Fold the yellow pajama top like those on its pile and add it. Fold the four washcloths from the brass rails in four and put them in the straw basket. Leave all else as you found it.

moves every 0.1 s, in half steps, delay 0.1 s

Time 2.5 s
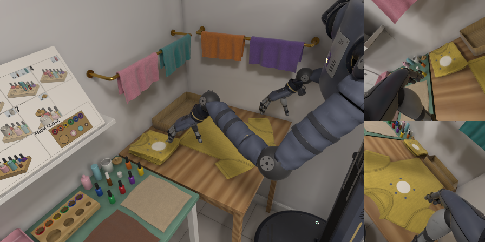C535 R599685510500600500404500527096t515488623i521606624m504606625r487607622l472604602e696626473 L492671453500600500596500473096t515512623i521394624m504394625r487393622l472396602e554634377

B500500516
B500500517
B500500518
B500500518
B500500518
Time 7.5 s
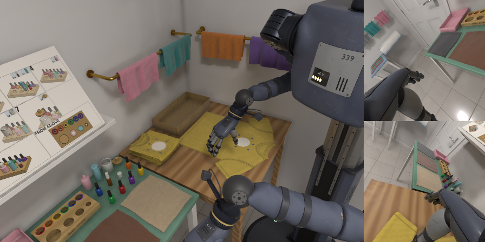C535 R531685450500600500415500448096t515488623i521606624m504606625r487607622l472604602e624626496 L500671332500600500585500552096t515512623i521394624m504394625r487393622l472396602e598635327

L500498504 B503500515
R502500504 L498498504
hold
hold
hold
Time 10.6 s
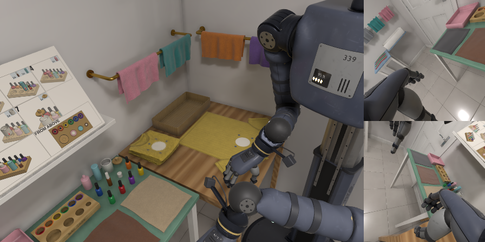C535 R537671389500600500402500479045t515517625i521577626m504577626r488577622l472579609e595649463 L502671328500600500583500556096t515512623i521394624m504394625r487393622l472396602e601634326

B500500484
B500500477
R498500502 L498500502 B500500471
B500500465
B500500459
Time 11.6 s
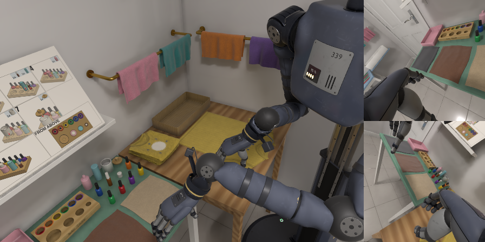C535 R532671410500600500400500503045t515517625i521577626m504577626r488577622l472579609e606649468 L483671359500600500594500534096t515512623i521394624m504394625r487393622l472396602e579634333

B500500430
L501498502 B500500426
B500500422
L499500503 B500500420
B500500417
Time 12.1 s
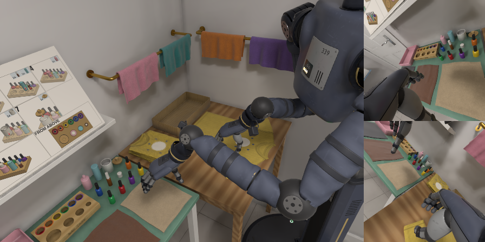C535 R533671436500600500405500532045t515517625i521577626m504577626r488577622l472579609e619649469 L471671401500600500600500505096t515512623i521394624m504394625r487393622l472396602e557634346

R501500502500502500500 B500500415
B500500414
B500500413
B500500413
B500500413
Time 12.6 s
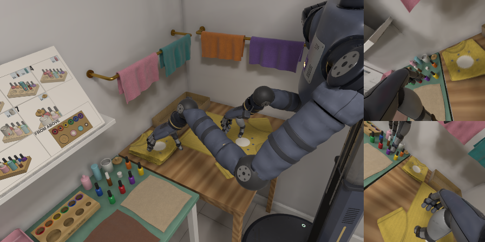C535 R542671462501600500421500561045t515517625i521577626m504577626r488577622l472579609e635649466 L473671448500600500596500474096t515512623i521394624m504394625r487393622l472396602e538634369

B500500414
B500500414
B500500416
B500500418
B500500421
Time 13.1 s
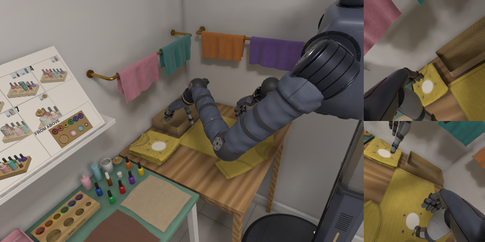C535 R559671484500600500444500583045t515517625i521577626m504577626r488577622l472579609e649649459 L489671492500600500584500445096t515512623i521394624m504394625r487393622l472396602e526634397

B500500424
B500500428
B500500432
B500500436
L500498498 B500500440
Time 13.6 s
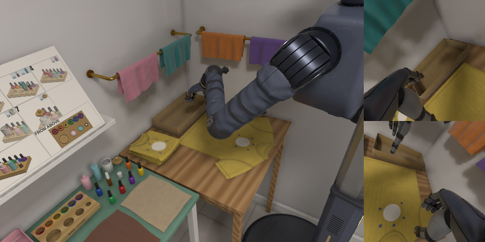C535 R578671497500600500468500595045t515517625i521577626m504577626r488577622l472579609e658649449 L513671525500600500566500425096t515512623i521394624m504394625r487393622l472396602e523634424

B500500445
R498498498 L498500498 B500500451
B500500457
B500500463
B500500469
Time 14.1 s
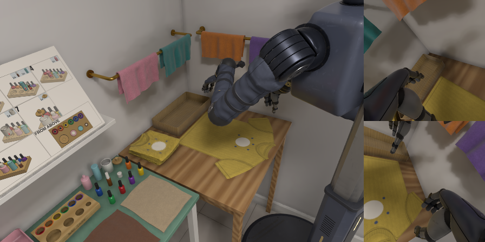C535 R592671503500600500485500599045t515517625i521577626m504577626r488577622l472579609e663649441 L533671541500600500552500414096t515512623i521394624m504394625r487393622l472396602e526634442

B500500475
B500500481
L498500498 B500500488
R498500500500498500500
hold
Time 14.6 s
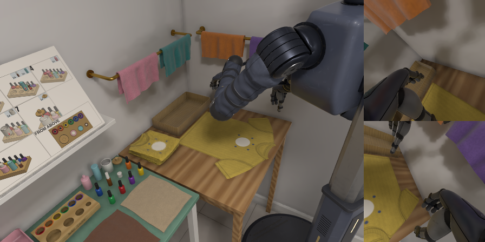C535 R600671505500600500493500600045t515517625i521577626m504577626r488577622l472579609e665649437 L543671548500600500544500410096t515512623i521394624m504394625r487393622l472396602e528634450

hold
hold
hold
E505503
E526515
E558535
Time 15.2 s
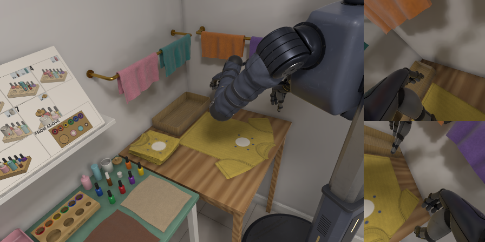C535 R599671505500600500492500600045t515517625i521577626m504577626r488577622l472579609e665649437 L543671548500600500544500410096t515512623i521394624m504394625r487393622l472396602e528634450

E592555
E615570
E623574
E612568
E584551
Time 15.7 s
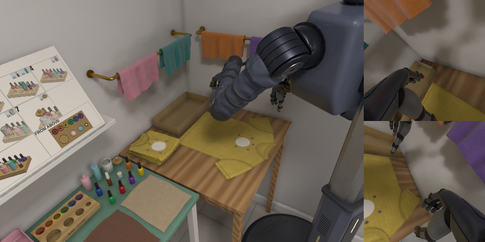C535 R599671505500600500492500600045t515517625i521577626m504577626r488577622l472579609e665649437 L543671548500600500544500410096t515512623i521394624m504394625r487393622l472396602e528634450

hold
hold
L502500501
hold
hold
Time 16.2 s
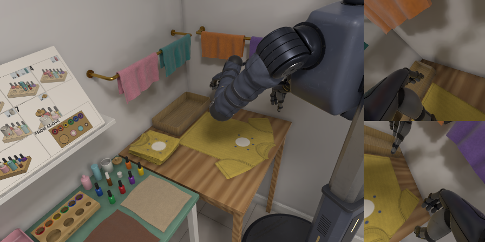C535 R599671505500600500492500600045t515517625i521577626m504577626r488577622l472579609e665649437 L543671548500600500544500410096t515512623i521394624m504394625r487393622l472396602e528634450

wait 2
R500502500 L500502500
R500512500e500512500 L498512499e498512499
R500528500e500528500 L498528499e498528499
R500542500e500540500 L500542500e501542498
R500552500e504542498 L500552500e501546498
R500552500e503542499 L500552500e501544498
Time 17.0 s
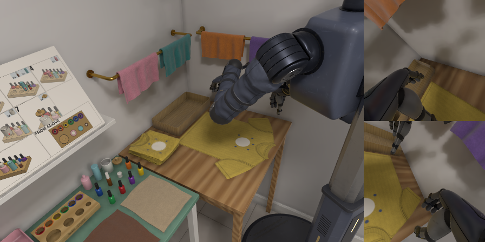C535 R599677505500600500492500600045t515517625i521577626m504577626r488577622l472579609e665654437 L543676548500600500544500410096t515512623i521394624m504394625r487393622l472396602e528640450

R500544500e502542501 L500544500e500542500
R500540500e500542500 L500540500e500542500
R500540500e500542500 L501540498e500542500
R500540500e500542500 L501540498e500542500
R500540500e500542500 L500540500e500542500
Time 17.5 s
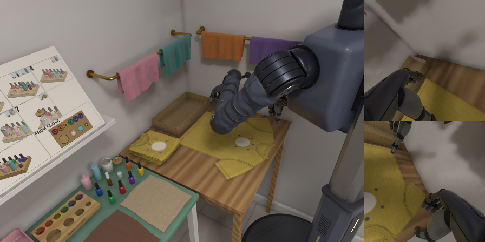C535 R599689505500600500492500600045t515517625i521577626m504577626r488577622l472579609e665665437 L543689548500600500544500410096t515512623i521394624m504394625r487393622l472396602e528651449

R500534500e497542501 L500534500e499540502
R500520500e494534501 L500520500e498532503
hold
hold
hold
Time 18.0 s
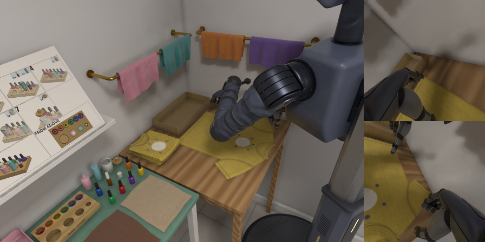C535 R599696505500600500492500600045t515517625i521577626m504577626r488577622l472579609e665674437 L543696548500600500544500410096t515512623i521394624m504394625r487393622l472396602e528660450

hold
hold
Re504502508 L499502502500504500500t500492501i500508501m500508500r500509500l500506503
Re509504516 L497502505500508500500t500489501i500512501m500512500r500512500l500509505
R498502499e511504519 L494500508501514503500t500488501i500513500m500512500r500512500
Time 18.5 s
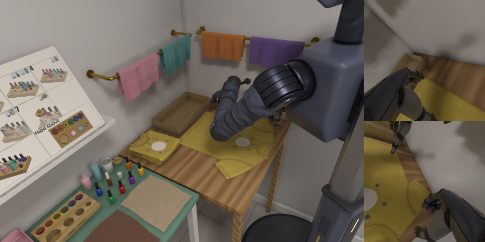C535 R599696505500600500492500600045t515517625i521577626m504577626r488577622l472579609e665674438 L543696548500600500543500410096t515510624i521397625m504396625r488396622l472397603e528659450

R499502497500502500500e510504517 L493500510501518503500t500488500i500511500m500512500r500512500l501506503
R499504497e510504517 L491500510499522502500t500488500i500512500m500512500r500512500l501509503
R498506499e509504518 L488502511499524502500t500488500i500511500m500512500r500512500l500511502
R497506498500502500500e509502518 L488504514501524503500t500495500i500503500m500501500r500506500l500508501
R499506497e510502517 L490504515501524503500t501481498i500509499m500504499r500504500l500506499
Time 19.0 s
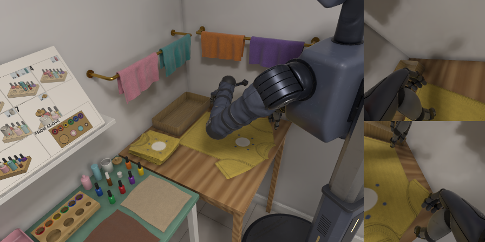C535 R599697505500600500493500600045t515517625i521577626m504577626r488577622l472579609e668675443 L541696550498600499527500404057t515490624i521418625m504417625r488417622l473413610e524657450

R499508497e510502517 L489506512501526503500t500497500i500502500m500504500l500502499
R499508497500502500500e510504517 L489506512501526503500t500491499i500507500m500506500l500501500
R498508496e509502518 L488506514500524500500t499506500i500498500m500502500
R497510498e509502516 L488506514500524500500i500498500
R498512499500502500500e506500509 L487508513501524503500m500499500
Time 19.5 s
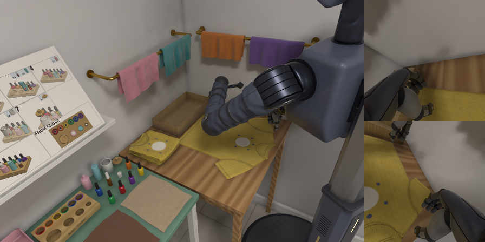C535 R598699504500600500495500600045t515517625i521577626m504577626r488577622l472579609e670676447 L538698554496600500502500400042t515481624i521424625m504422625r488421622l473419609e520653452

R499512497e503500502 L488508514501524503500
R498510496e506500506 L489508512501526503500
R498510496500502500500e507502512 L488508514501526503500
R499512497e509502516 L487512513499524502500
R499514497499502502500e507502514 L488512514499524502500
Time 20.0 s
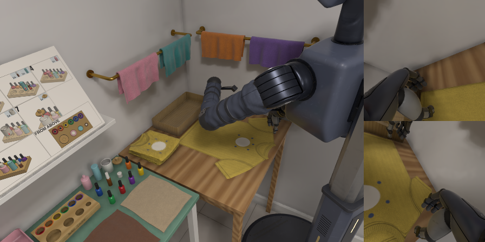C535 R598702503500600500497500600045t515517625i521577626m504577626r488577622l472579609e672676450 L534700558493600502479500402047t515484624i521422625m504422625r488421622l473419609e518649455

R497514498e504500508 L488516514501524503500
R498516496498502499500 L488518514501524503500
R498518496498504499500 L487524513501524503500
R498518496 L485524514501524503500
R498518496 L487526513498524503500
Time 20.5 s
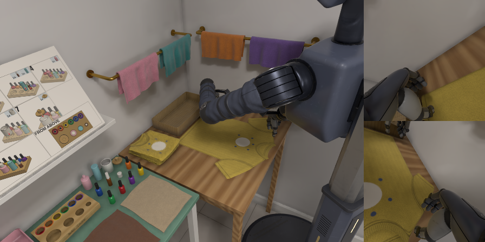C535 R597707502500600499499501600045t515517625i521577626m504577626r488577622l472579609e672676451 L531705562491600503458499409047t515484624i521422625m504422625r488421622l473419609e519645461

R499518497499502502500 L491524513499522502500
R499514497 L492520509501516503500
R498510499 L493512507501510503500
L496506502
L500502500500502500500
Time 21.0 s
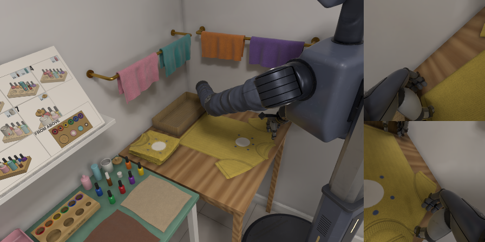C535 R597710502500600498500502600045t515517625i521577626m504577626r488577622l472579609e673676450 L528710565490599504444497417047t515484624i521422625m504422625r488421622l473419609e524641468

L500500500
hold
L500500500
R501502498e502500511 L500502500
R501504498501500498500e507502519 L500504500
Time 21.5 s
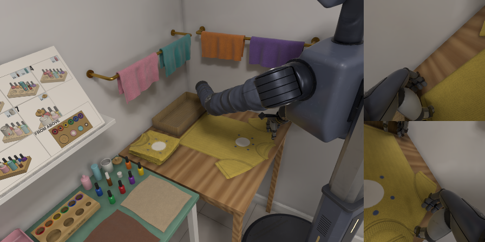C535 R597710502500600498500502600045t515517625i521577626m504577626r488577622l472579609e672676450 L528710564490599504444497417047t515484624i521422625m504422625r488421622l473419609e525641469

R500508500e507500522 L500508500503500499500
R500508500e507500519 L500510500
R500510500502500501500e507500512 L501512498501500498500
R500512500503500499500 L501514498502500497500
R500512500503500499500 L500512500504500498500
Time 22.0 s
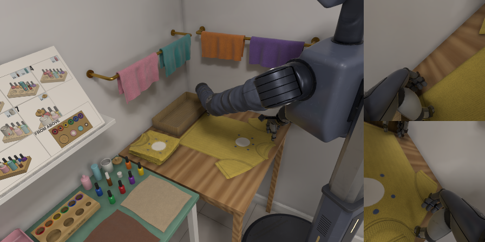C535 R597713502500600500500500600045t515517625i521577626m504577626r488577622l472579609e674676454 L528713565491599505444499417047t515484624i521422625m504422625r488421622l473419609e526642469

R500510500 L500512500
R501508498502500501500 L500508500501500498500
R501506498 L500506500
hold
hold
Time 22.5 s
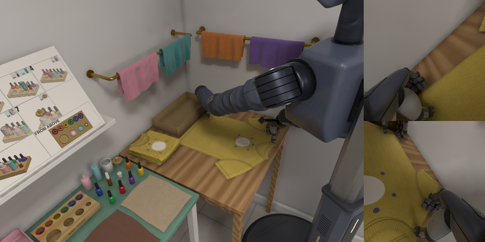C535 R597715502500600501500499600045t515517625i521577626m504577626r488577622l472579609e675676454 L528715565493599507444501417047t515484624i521422625m504422625r488421622l473419609e527642469

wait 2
R500504500 L500504500
R500506500 L500506500
hold
Lt501500501
hold
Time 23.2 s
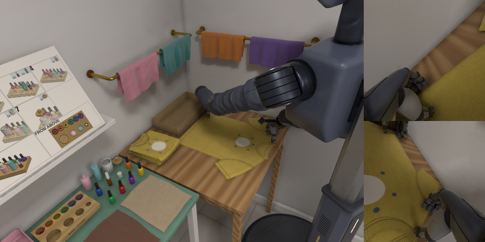C535 R597715502500600501500499600045t515517625i521577626m504577626r488577622l472579609e675676454 L528716565492599507444501417048t515485624i521422625m504422625r488421622l473419609e528642470

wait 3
Ri500500499m500500499
hold
Rt500501500i500499500m500499500r500499500 Lt501499500r500501500
Rt500505500i500496501m500496501r500495500l500496500 Lt500495500i500505500m500505500r500505500l500504500
R500504500 L498506499
Rt500505500i500495500m500495500r500495500l500496500 Lt500495500i500505500m500505500r500505500l500504500
Rt500505500i500494500m500494500r500495500l500496500 Lt500495500i500505500m500505500r500505500l500504500
R501504503501500498500i500493500m500494500r500495500l500496500 L502506501t500495499i500504500m500505500r500505500l500504500
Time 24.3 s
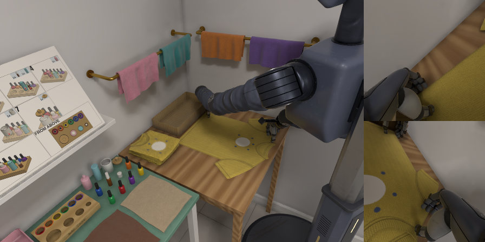C535 R597715501500600501500499600038t515520625i521573626m504573626r488572622l472575609e675676454 L528716565492599507444501417040t515482625i521427625m504427625r488426622l473423609e528642470

Rt500505500i500494500m500494500r500495500l500495500 Lt500494499i500505500m500505500r500505500l500504500
Rt500505500i500493500m500494500r500495500l500495500 Li500504500m500505500r500505500l500504500
Rt500506500i500493500m500494500r500494500l500495500 Lt501496500i500505500m500505500r500505500l500504500
Rt500506499i500492499m500494499r500494500l500494500 Lt500496500i500505500m500505500r500505500l500505500
Rt500506499i500492499m500494499r500494500l500494500 Li500505500m500505500r500505500l500505500
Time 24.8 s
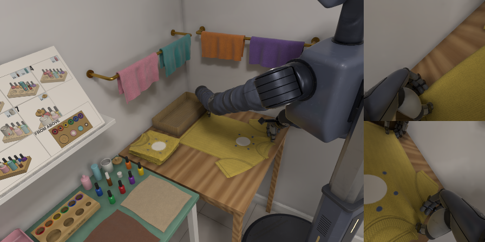C535 R597715502500600502500498600025t515525625i521565626m504564626r488565622l472569609e675676454 L528716565492599507444501417029t515477624i521433625m504434625r488433622l473429609e528642470

R500504500t500506500i500493500m500495500r500494500l500494500 Lt500496500i500506500m500505500r500505500l500505500
Ri500494499m500495500r500494500l500494500 L498506499500500500500t500496500i500506500m500505500r500505500l500506500
Rt500504500i500492499m500495500r500494500l500494500 L498506496t500495500i500507499m500505500r500505500l500506500
Rt500506500i500492499m500495500r500494500l501494500 L498506496t500495500i500507499m500505500r500505500l500506500
Rt500506500m500495500r500494500l501494500 Lt500495500i500506500m500505500r500505500l500506500
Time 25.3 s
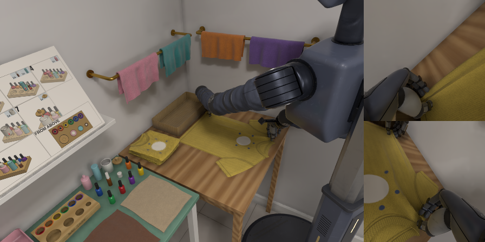C535 R597715502500600502500498600008t515532625i522555626m504555625r488554622l472558610e675676454 L529716565492599507444502417015t515472624i521441626m504443625r488442622l472438610e528642470

Rt500506500i499493498m500495500r500495499l500494500 Lt500495500i500505500m500505500r500506500l500506500
Rt500507499m500495499l500495499 Lt500494500i500506500m500505500r500506500l500506500
Rt500504499i499497499m500499500 Lt500493500i500506499m500505500r500506500l500506500
Rt502521492i498488495m500495497r500499500 Lt500492499i500507498m500505499l501505500
Rt504536483i498480491m501491495 Lt501486496i499509497m500504498
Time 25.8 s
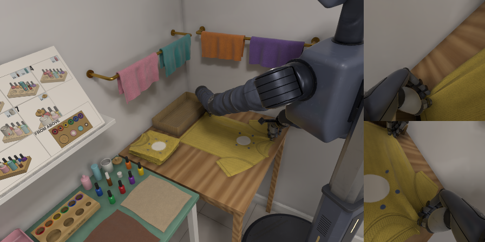C535 R597715501500600502500498600000t515535625i521550626m504549626r487547621l472549609e675676454 L528715565492599507444502417004t515468625i521448626m504449626r487451622l472448610e528642470

Rt506544474i497474486m501488493 L500508500t503469488i498515494m501508496
Rt507543475 Lt505456477i497522488m501512493
Lt506455475i497524487m501512493
Ri496475487 Li496524487m500512493
R502506501
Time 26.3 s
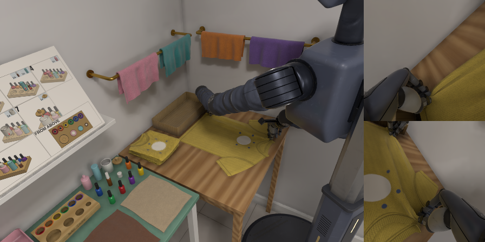C535 R597715501500600502500498600000t515540624i522550625m506548625r487547621l472549609e675676454 L529715565492599507444502417000t516464625i522451625m505453625r488453622l473451610e528642470

Rt506541475i496475486m499489493
Rm499489494 L498508499
Rm500488494
R502504501m501490495
hold
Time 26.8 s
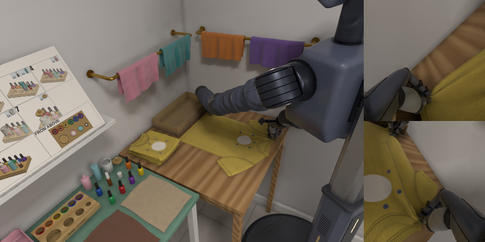C535 R597716501500600502500498600000t514543623i521548625m504546624r487547621l472549609e675676454 L529715565492599507444502417000t516463624i521450625m505453625r488453622l473451610e528642470

hold
Rt507539476m501490494
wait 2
R499504502 L498508499
Rt508533479
hold
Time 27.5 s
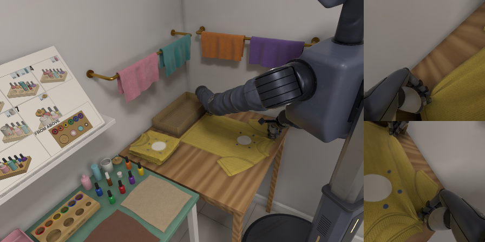C535 R597716501500600502500498600000t513547622i521547624m504547625r487547621l472549609e675676454 L529715565492599507444502417000t516464624i521450625m505453625r488453622l473451610e528642470

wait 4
R499498502 L497500498
R499490502 L497492498
R499480502 L497482498
R498474499 L499470497
R498470499 L497462493i496526486
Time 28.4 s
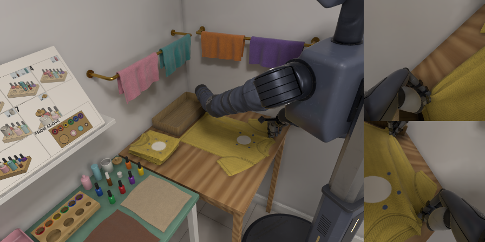C535 R597713502500600502500498600000t513548622i521547624m503547625r487547621l472549609e675676454 L528713565492599507444502417000t516462624i521450626m505453625r488453622l473451610e526643468

R496466499 L497460493
R496466499502496501500 L494462494501496498500
R496468499502494501500e499500512 L494462494504492498500m500512493
R496470499503492499500t503502499i499499499m501501499r500504500l500504500 L492462490504490498500
R496470499503492499500 L491462489502490497500
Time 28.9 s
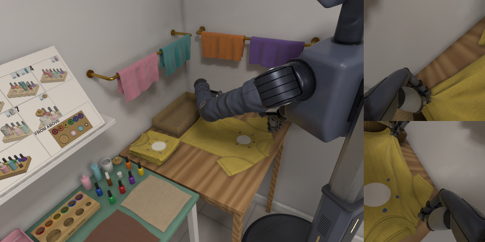C535 R596704501500600503497497600000t513547622i521547624m503547625r487547621l472549609e673676454 L527702563493599509447503415000t516462624i522450626m505453625r488453622l473451610e519644462

R494470498503492499500t504512495i499492496m501498498 L489462488503490495500
R494472498502492501500t505525486i499483492m500493496 L487462487503492495500
R493472500502492501500t503517492i499488495m500496498 L486464485502492497500e471494475
R493472500503492499500t503507496i501493497m500498499 L486464485504490498500
R493472500503492499500t502497500i502498500m500501501 L484464484505490496500
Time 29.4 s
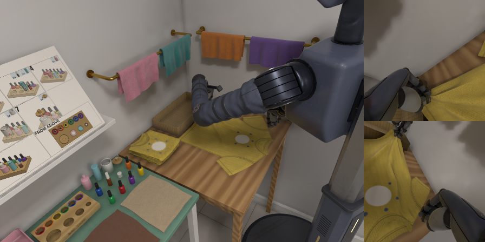C535 R594696501499600505490495599000t513548621i522550625m503550625r487551621l472553609e672676457 L524692559495599511455507411000t516462624i522450626m505453625r488453622l473451610e512644455

R494474498503492499500t500495501i499501501 L481466482503490495500
R491474499502492501500 L481466482502490497500
R491476499502492501500t500497500 L481466482502490497500
R493478500503494499500m500501500 L479470481502492497500
R493480500503494499500 L481474482502492497500
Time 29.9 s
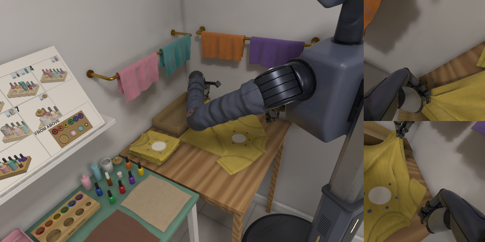C535 R592690501499600507483493598000t513544622i522550626m503550626r487551621l472553609e670677459 L519684555497599514463512408000t515462624i522450626m504453625r488453622l473451610e506643448

R493484500502496501500 L486480485
R496490499502496501500 L490484491503496499500
L494492494
R500498500
Rm501499500
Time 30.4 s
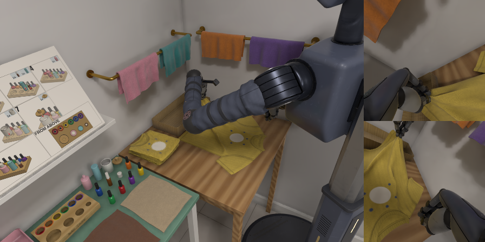C535 R591687501498600509479491597000t513543621i522550626m503551626r487551621l472553609e668677460 L516679552498599516468514406000t515462624i522450626m504453625r488453622l473451610e502643444

hold
Rt501501501
hold
Rm500499499
Ri500499500 L502498501
Rm500498499
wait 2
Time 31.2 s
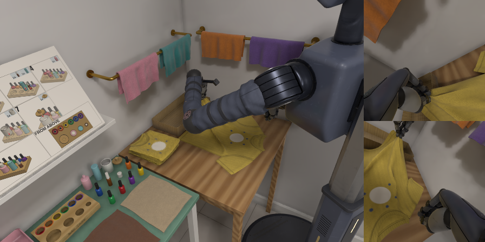C535 R591686501498600509479491597000t513543622i522550626m503551626r487551621l472553609e668677460 L516679552498599516468514406000t515462624i522450626m504453625r488453622l473451610e502643444

Rt501501500
R499500502500498500500t501498501i501502501m500501500r500503501l499503501
R499500504498494499500t501485502i501513503m499514502r500510501l497512503e506500516
R499502509498488499500t501472502i502526502m500527502r500527501l499524501
R498502513498482499500t500471501i501528500m501528500r500528500l501526499 L502502501
R499504516498478499500i499519498m501516498r500519499
R498504518498476499500t501492499i497509498m501507498l502509499 L503502499
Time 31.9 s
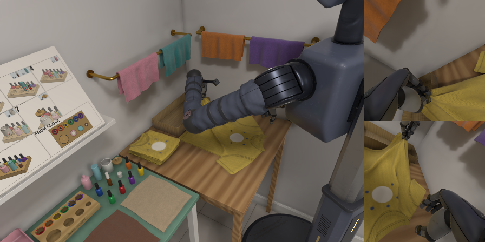C535 R590687503498600508471492595041t514519625i524574628m503576628r487575623l471576611e670677464 L516679552498599516468514406000t515462624i522450626m504453625r488453622l473451610e502643444

R498508518498474499500 L503502499
R498510518498474499500t501500500i498500499 L504502498
R498512518497474498500 L504504498
R496512517497474498500 L504504498
R496514517497474501500 L503504499
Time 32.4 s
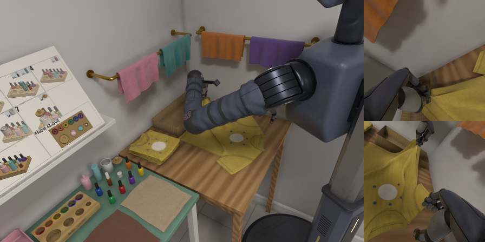C535 R589689508499600505448495585056t515511624i521582626m504583626r487582622l473585610e676675472 L517680552498599516468514406000t515462624i522450626m504453625r488453622l473451610e503643444

R497516515497474501500 L506504499
R499516516498474499500 L506504499
R497518515498474499500 L506504499
R497518515498474499500 L506506499
R495520514497474498500 L507506497
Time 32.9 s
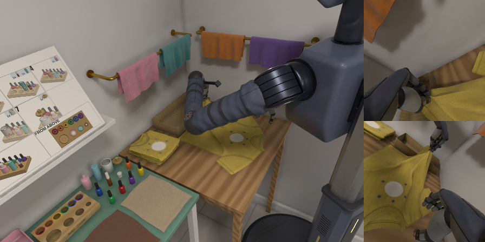C535 R588694512499600503428497570056t515511624i521582626m504583626r487582622l473585610e682672480 L518681552497599516468514406000t515462624i522450626m504453625r488453622l473451610e503644444

R495522514497474498500 L507504497
R495522514497474501500 L506504499
R502502504500500500500 L502502504
hold
R510498507499510502500
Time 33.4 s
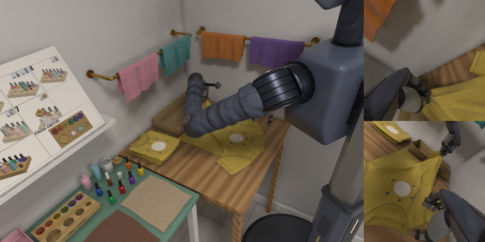C535 R586697511500600501418499557056t515511624i521582626m504583626r487582622l473585610e685670486 L518682549498599516468515407000t515462624i522450626m504453625r488453622l473451610e504645443

hold
R507502504
R502500501500500500500 L501500503
hold
hold
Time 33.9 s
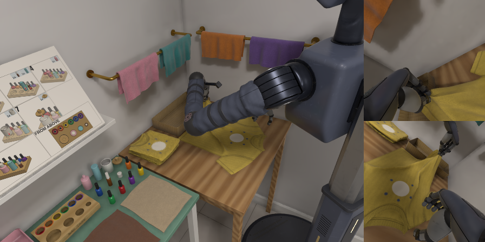C535 R586697511499600500420499560056t515511624i521582626m504583626r487582622l473585610e683670484 L519682551498599516468514406000t515462624i522450626m504453625r488453622l473451610e503645443

hold
hold
hold
hold
hold
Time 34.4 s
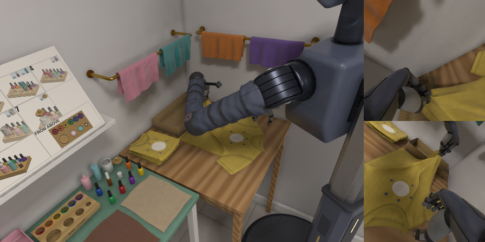C535 R586697511499600500420499560056t515511624i521582626m504583626r487582622l473585610e683670484 L519682551498599516468514406000t515462624i522450626m504453625r488453622l473451610e504645443

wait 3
Re492508476
Re481518446
Re472522430
Re467520427
Re467516432
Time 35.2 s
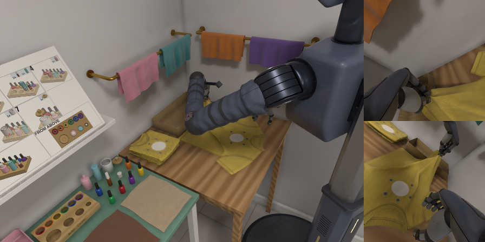C535 R587697512499600500420499560056t515511624i521582626m504583626r487582622l473585610e680673475 L519682552498599516467514406000t515462624i522450626m504453625r488453622l473451610e504644443

hold
Re491504484
hold
hold
hold
